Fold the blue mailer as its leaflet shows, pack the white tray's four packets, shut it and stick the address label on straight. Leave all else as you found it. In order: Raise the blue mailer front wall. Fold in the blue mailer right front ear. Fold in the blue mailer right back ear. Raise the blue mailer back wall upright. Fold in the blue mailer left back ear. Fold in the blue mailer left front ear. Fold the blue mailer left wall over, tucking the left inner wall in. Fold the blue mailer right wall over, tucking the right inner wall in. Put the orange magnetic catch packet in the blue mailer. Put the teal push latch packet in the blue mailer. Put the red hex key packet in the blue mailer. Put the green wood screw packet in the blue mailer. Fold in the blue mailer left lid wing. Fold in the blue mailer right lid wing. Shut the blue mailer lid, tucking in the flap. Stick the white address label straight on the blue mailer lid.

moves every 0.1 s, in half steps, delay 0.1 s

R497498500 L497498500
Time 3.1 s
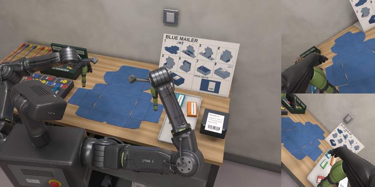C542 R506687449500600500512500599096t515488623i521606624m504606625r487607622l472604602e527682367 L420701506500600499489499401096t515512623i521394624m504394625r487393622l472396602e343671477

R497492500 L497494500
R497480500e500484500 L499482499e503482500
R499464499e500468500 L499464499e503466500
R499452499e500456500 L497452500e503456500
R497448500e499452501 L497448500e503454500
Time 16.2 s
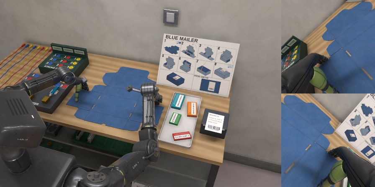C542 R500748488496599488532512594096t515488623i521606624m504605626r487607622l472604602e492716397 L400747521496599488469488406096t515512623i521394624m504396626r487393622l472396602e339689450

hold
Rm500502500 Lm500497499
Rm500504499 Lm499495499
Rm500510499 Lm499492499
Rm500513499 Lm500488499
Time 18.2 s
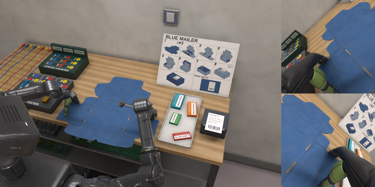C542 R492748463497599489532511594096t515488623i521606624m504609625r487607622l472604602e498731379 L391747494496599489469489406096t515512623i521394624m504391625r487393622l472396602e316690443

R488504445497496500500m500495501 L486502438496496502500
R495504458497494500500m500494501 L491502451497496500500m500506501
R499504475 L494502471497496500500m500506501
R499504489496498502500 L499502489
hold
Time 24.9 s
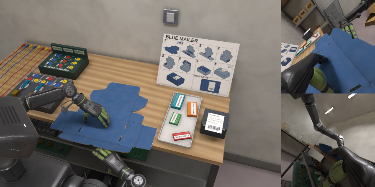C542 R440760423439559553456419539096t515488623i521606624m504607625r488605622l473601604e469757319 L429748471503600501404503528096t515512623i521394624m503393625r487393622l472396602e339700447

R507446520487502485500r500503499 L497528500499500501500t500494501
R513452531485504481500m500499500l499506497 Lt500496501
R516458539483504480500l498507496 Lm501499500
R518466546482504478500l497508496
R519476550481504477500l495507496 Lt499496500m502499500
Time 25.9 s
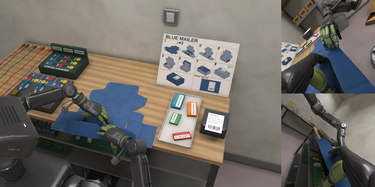C542 R448749440465587534437451561096t515488623i521606624m504606625r491607621l470608600e492750345 L429748471503600501404503527096t516512623i521394624m503393625r487393622l472396602e339700447

R504490460488502489500l502497502
R508486432485502487500r496498501 Lt497495500
R517490418482504484500r496498501e532484456 Lt497494501m503501501
R542502422481504482500r499499501e537476447 L496528496
R565512432481504482500r501500500e544466443 Lm502503502
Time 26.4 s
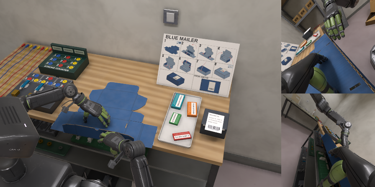C542 R453746422477595523433468567096t515488623i521606624m504606625r486607622l472605602e500745335 L429748471503600501404502527096t516512622i521394624m504392625r487393622l472396602e339700447

R584514447481504482500e547458445
R592510459484502485500e545456457
R584502479487500488500e537462477 Lt497494501m502503501
R568496500490500493500 Lm502504501
R549490523
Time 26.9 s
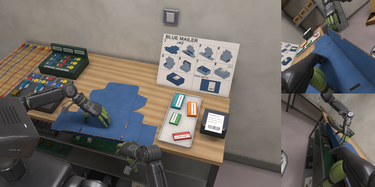C542 R475747413489599511432484572096t515488623i521606624m504606625r487607622l472605602e510735326 L429748471503600501404503527096t516513622i521394624m504392625r487393622l472396602e339700447

R532486540497500497500
R518488549 Lm501504502
R511490553 Lt496494502m501505502
R505494556
R500496557500498500500
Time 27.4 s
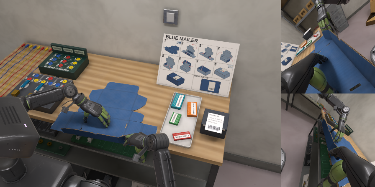C542 R481745426490599510432486572096t515488623i521606624m504606625r487606622l472604602e512734340 L430748471504600501404503527096t515514622i521394624m504393625r487393622l472396602e339700447

R496496555500494500500 Lt496494501
R491496554501492499500
R487494553501490499500m500502500
R482492549500488500500
R472488537499482499500 Lm501504501
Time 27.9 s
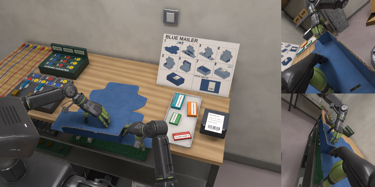C542 R478744439490599509426486566096t515488623i521604625m504606625r487607622l472605602e510733356 L430748471504600501404503527096t515513622i521394624m504393625r487393622l472396602e339700447

R460488520498478496500
R453488504497478494500
R454492491497478494500i500503499
R460498482497482497500 Lm501505502
R465504476499488499500
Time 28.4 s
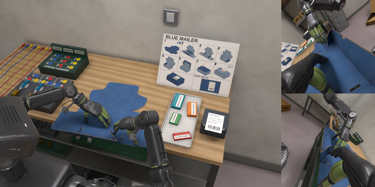C542 R466742439492600504413491549096t515488623i520606624m504606625r487607622l472605602e507731365 L430748471503600501404503527096t515513622i521394624m504393625r487393622l472396602e339700447

R473506476500494500500
R482506481i501501500
R490504491 Lt495494501
hold
Ri501501500
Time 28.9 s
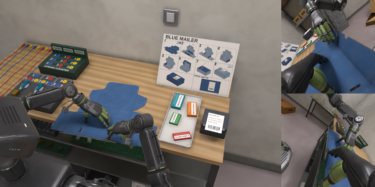C542 R463743435492600504413491548096t515488623i521606624m504606625r487607622l472605602e507733363 L430748471504600501404503527096t515513622i521394624m504393625r487393622l472396602e339700447

Lm501506502
hold
Ri501501500
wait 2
R497500500i501500500
Lm501506501
R499500501
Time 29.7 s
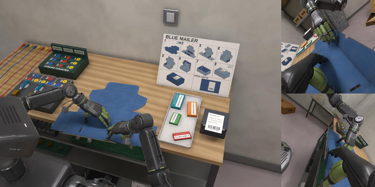C542 R463743435492600504413491548096t515488623i521605624m504606625r487607622l472605602e507733363 L430748471504600501404503527096t515513622i521394624m504393625r487393622l472396602e339700447

hold
R499498501t500502501i500498501m500498500r500498500l500498501
R500480500t500512501i500488501m500488500r500488500l500491505
R500452500r500488500 Lm501507502
R509434508501500501500t500513501i500488500m500488500r500488500l500493503 L493514499499500501500
R519430518505502507500i500490500m500488500r500488500l501490503e504478528 L494496497499498501500t495494500
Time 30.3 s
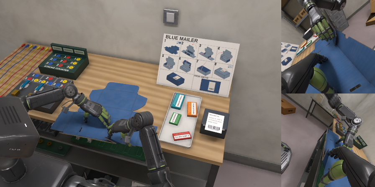C542 R463736435492600505413491548082t515497624i521594626m504596625r487595622l472597606e508729366 L429748471503600501404503527096t515513622i521394624m504393625r487393622l472396602e339700447

R538448532509506517500i500489500m500488500r500488500l500488502 L496484496499490501500
R559474545515508525500t500502498i500496500m500489500r500490500l500494501 L497478492499478501500t500498500e482478502
R572488552518510527500t500508499i500496500m500495500r500495500 L498478487500470500500t502503501m500497499
R576494556518510530500t500503500i500499500m499500500l500499499 L499484486501466501500t503503501m499495499
R574500559520510532500t500508500i500492499m500497499 L499490486499464501500t504503500m499495499
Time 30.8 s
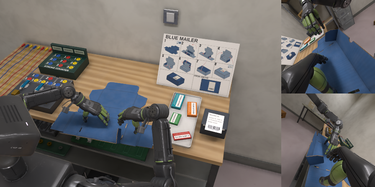C542 R477727447473595517420468551059t515508624i521583626m504581625r487581622l473585609e508729368 L429745469502600500400502509096t512510623i521394624m505398626r487393622l472396602e334696447

R567508561520510529500t500505500i500498500m500499500 L499494489499464501500t503502500m499497499
R551520560520508529500t500512499i500495499m500496499 L498494490500464500500
R535534559521504530500t500501500i500502500m500500501 L498492487500464500500
R523544558523502529500t500499500m500501500 L498494487499466501500
R518548557521502527500 L499494489499466501500e503486503
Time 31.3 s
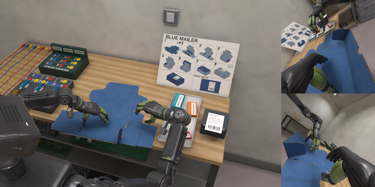C542 R492732465449578536437437546048t515516624i521579625m504579625r487581622l473583609e502729376 L429744466500600501403500475096t515513623i521394624m504394625r487393622l472396602e331693447

R515544552518500525500 L499492489500466500500
R512538541517500520500 L499492489500466500500
R507524525510502512500 L498498487499466501500
R500510508504502504500 L499504489499468501500
R499500499 L499518489500476500500
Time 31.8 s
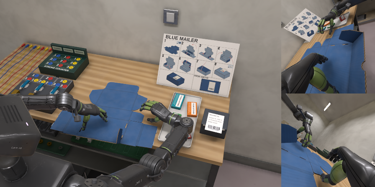C542 R495742476436561547451421537052t515514624i521580625m504581625r487581622l473583609e498720388 L429743464499600500418499443096t515513623i521394624m504394625r487393622l472396602e333692448

L498536493500486500500
L498540496500494500500
L499532499
L496528496
L494532497m500498501
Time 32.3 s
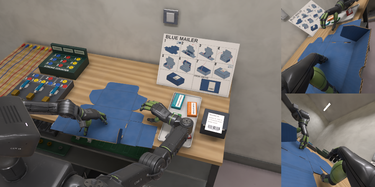C542 R495742476437562547451421537052t515514624i521580625m504581625r487581622l473583609e498721388 L429749463501600502422502438096t514513623i521394624m504396624r487393622l472396602e333696447

L494534497m501497501
Lm501496502
L493534496495500506500t502498501m501495502
Lm501494502
Lt503498501
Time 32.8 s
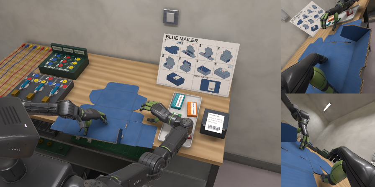C542 R494742476437562547450421537052t515514624i521580625m504581625r487581622l473583609e498720388 L430749463501600503422503438096t514513623i521394624m504397625r487393622l472396602e334697447

L494534495496500504500t503498501m500493501
L493532493502500504500m500492501
L491530492509502502500t503497501
L491526489515502498500t504497501m500493500e491514495
L491522489520500493500
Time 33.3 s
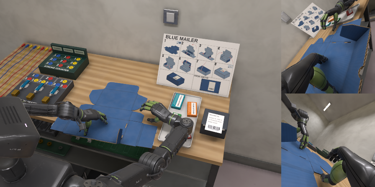C542 R495742476437562547451421537052t515514624i521580625m504581625r487581622l473583609e498720388 L430749463502600509422507438096t514513623i521394624m504392626r487393622l472396602e333697447

L491520489521500492500
R492500503 L492518490520500493500t505498501m501499499
R479500511500498500500 L494516495515500495500
R467502519500496500500 L496514496511500497500t506499501m501501500
R456502525500496500500 Lm500502500
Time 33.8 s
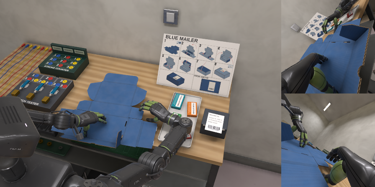C542 R491742478436562546450421536052t515514624i521580625m504581625r487581622l473583609e496720390 L429748462508596528423523441096t514511623i521394624m504389625r487393622l472396602e330701445

R456504525 Lm500503501
R463504520500498500500 Lt506499500m500504500
R472496515 L497516500493500502500t507500500m500505501
R481486512 L497518503482500505500m500506501
R481476509499500499500 L497520503476500508500m500507502
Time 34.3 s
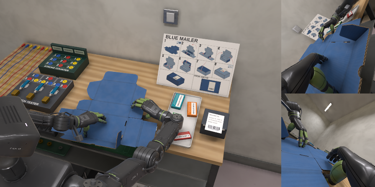C542 R482742484435562545450421535052t515513624i521580625m504581625r487581622l473583609e492718394 L429748462506597523422519440096t514512623i521394624m504389624r487393622l472396602e331700446

R476468508498498496500 L497522503473500508500m500507502
R468468509497498494500 L497524503473498508500t507499500m500508502
R461472510495500493500 L496526502472498510500m501508502
R455480511494502492500 L494526500479498508500t508497501m500508502
R454488512494500489500t500504500 L494524497487498505500t508496501m500509502
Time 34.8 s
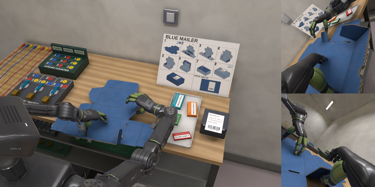C542 R473736487439567542445426538055t515511624i521580625m504581625r487581622l473583609e489723393 L430749463500600503421502438096t515514622i521394624m505391624r487393622l472396602e334696447

R452498511492500488500 Lt508495501
R455506513491500486500t501505500 Lt507495501m500510503
R458516513489500485500 Lm499510503
R462522512488500484500 Lm499511503
R468528509489500485500 Lm499512503
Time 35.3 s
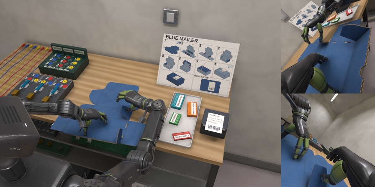C542 R463738490447577536437436544051t514514624i521580625m504581625r487581622l473583609e485723395 L429749463500600502421502438096t517512622i521394624m505391624r487393622l472396602e334696447

R475524507492500488500
R483516504494500492500t501500500 Lt505496501m498513504
Lt504496501m498514504
R500500500t501499500
Lt503496501m499514503
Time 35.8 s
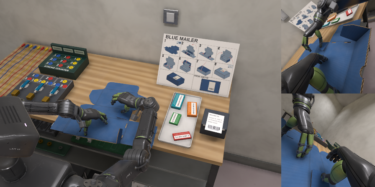C542 R458743491454583531432444547050t515516624i521580625m504581625r487581622l473583609e483723396 L430749463501600503421502438096t517512622i521394624m504391625r487393622l472396602e333696447

Rt501498500
Lt503496501m499515502
Rt500498500 Lt502496501
Rt500498500
R500498497t500497500 L493526493m499515502
Lt501496500m499516502
hold
Rt500498500 Lt501495501
Lt503496501
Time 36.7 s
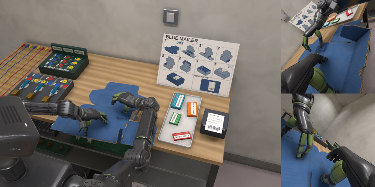C542 R459742491453583531432444547052t516513624i521580625m504581625r487581622l473583609e483723396 L430749463501600502421502438096t516513622i521394624m503392625r487393622l472396602e334696447

R503496500500498497500 L491528495t501496501m500517502
R510488498497494492500t499499500 L491532495e503504500
R518480495492488485500 L491536495t501495501
R522478493489484479500 Lm500517503
R525482493486482477500
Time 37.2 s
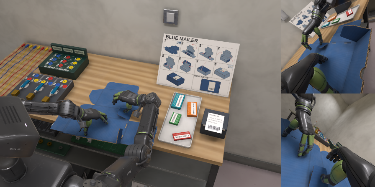C542 R463739490462590521421456543053t515512624i521580625m504581625r487581622l473583609e485715400 L430749463501600503422503438096t516514622i521394624m503393625r487393622l472396602e334695447

R525490493486484474500
R522496493487484472500t500501500
R521500492487484469500
R521500492489484471500
R522500490489484471500 Lm501517503
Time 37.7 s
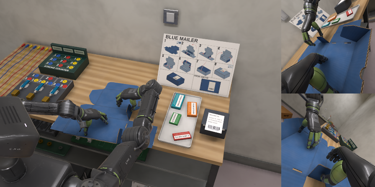C542 R470739487482598507408481535052t515513624i521580625m504581625r487581622l473583609e482696408 L430749463501600503422503438096t516514622i521394624m503393625r487393622l472396602e334695447

R518500489492486473500 Lm501518503
R508498491
R504500496498498496500e494494503 L490536493
Re490484505
hold
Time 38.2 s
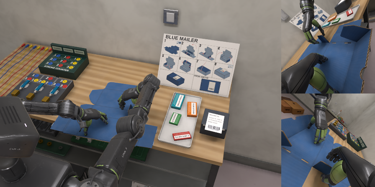C542 R473739485494600502404494529052t515513624i521580625m504581625r487581622l473583609e478687411 L430749464501600503422503438096t516513622i521394624m504393625r487393622l472396602e334695447

hold
hold
Lt500495501
Lm500519503
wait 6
Lm501519503
Lt500494501
hold
Lt499494501
hold
Lm501520503
hold
hold
hold
hold
Lm500520503
hold
hold
Lt499494501
hold
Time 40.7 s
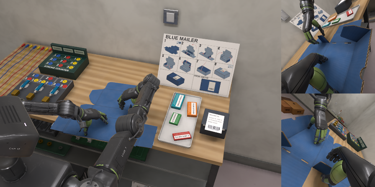C542 R473739485494600502404494529052t515513624i521580625m504581625r487581622l473583609e478687411 L430749464502600503422503438096t516514622i521394624m504393625r487393622l472396602e334695447

hold
Lt498494501m501521502
hold
Rt500505500i500495500m500495500r500495500l500494500
hold
Rt500505500i500495500r500495500l500494500
Rt500504500i500495500m500496500r500495500l499494500
Rt500504500i500496500m500496500r500495500l499494500
Rt500504500i500496500m500496500r500495500l500494500
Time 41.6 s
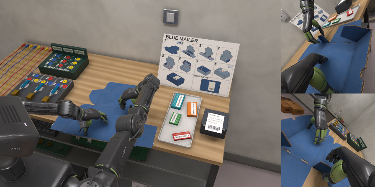C542 R473739485494600502404494529037t515520624i521572625m504573625r488573622l472572609e478687411 L430749464502600503422503438096t516514622i521394624m504393625r487393622l472396602e334695447

Rt500504500i500496500m500496500r500495500l500495500
Rt500504500i500496500m500496500r500495500l500495500
Rt500504500i500496500m500496500r500495500l500495500
Rt500504500i500496500m500496500r500495500l500495500
Rt500504500i500496500m500496500r500495500l500495500 Lt497494501
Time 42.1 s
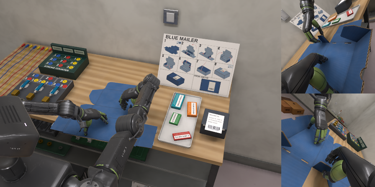C542 R473739485494600502404494529027t515525624i521567625m504568625r488566622l472565609e478687411 L430749464502600503422503438096t516514622i521394624m504393625r487393622l472396602e334695447

Rt500504500i500496500m500496500r500495500l500496500
Rt500505500i500496500m500496500r500495500l500496500
Rt500505500i500496500m500496500r500495500l500496500
Rt500505500i500496500m500496500r500494500l500496500
Rt500505500i500496500m500496500r500494500l500496500
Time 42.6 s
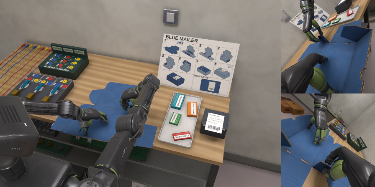C542 R473739485494600502404494529014t515532624i521561625m504562625r488558622l472559609e478687411 L430749464502600503422503438096t516514621i521394624m504394625r487393622l472396602e334695447

Rt500505500i500495500m500496500r500494500l500496500
Rt500505500i500495500m500495500r500495500l500496500
Rt499505500i500495500m500495500l500496500
Rt499500500i500495500m500495500r500499499l500498500
Ri500495500m500495500r500499499
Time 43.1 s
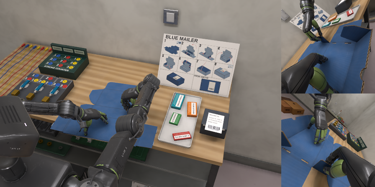C542 R473739485494600502404494529002t515536625i521553626m504554625r487553622l472553609e478687411 L430749464502600503422503438096t515514621i521394624m504394625r487393622l472396602e334695447

Rt500504499i500499500m500501500r500498499l500498500 Lt497494501
Rt501509497i500498498m500501499
Rt501514496i499497498m500500499
R500498500t501514496i499495498m500498499r501497499e506510497
R501494493503498497500t501512496r501496498e526552486
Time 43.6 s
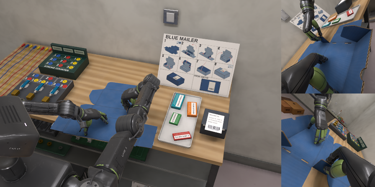C542 R473739485494600502404494529000t515539624i521553625m504554625r487553622l473551609e479688411 L430749464502600503422503438096t515514621i521394624m504394625r487393622l472396602e334695447

R502490480505496491500r501495498 Lt496494501
R503488470507496490500i500494497
R500490465508496491500r501496498 Lm501520502
R495490463510498492500r501497499e535556462
R490492464513500495500e538548461
